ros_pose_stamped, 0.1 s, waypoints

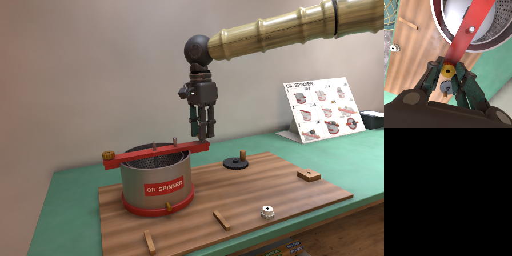R 875 -271 193, 0 0 -100, 100 -6 0, 29. Camera 300 163 410, 79 -54 -28, -58 -82 -5
pose: {position: {x: 0.8748, y: -0.2707, z: 0.1929}, orientation: {x: -0.729, y: -0.684, z: 0.001, w: 0.000}}
gripper: {position: 0.0290}

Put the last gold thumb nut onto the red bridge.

pose: {position: {x: 0.8742, y: -0.2711, z: 0.1885}, orientation: {x: -0.735, y: -0.679, z: 0.000, w: 0.001}}
gripper: {position: 0.0176}
